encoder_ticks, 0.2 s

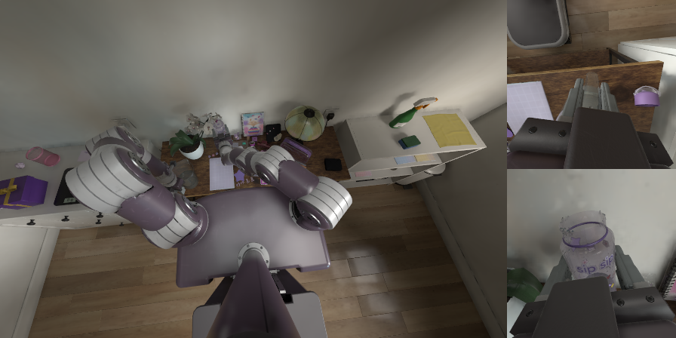R joints -40 98 31 22 35 -56 -19, 604 126 902, 97 19 -15, 20 -98 5, 65. L joints 34 27 81 66 -26 11 156, 265 352 873, -11 3 -99, 28 96 0, 26. Torso joints 880. Camera 1 -3 1731, 37 -4 -93, -11 -99 0
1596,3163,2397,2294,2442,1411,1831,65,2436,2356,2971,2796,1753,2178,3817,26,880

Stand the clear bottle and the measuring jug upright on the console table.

1596,3162,2399,2294,2441,1408,1831,56,2447,2357,2973,2803,1757,2150,3805,16,880
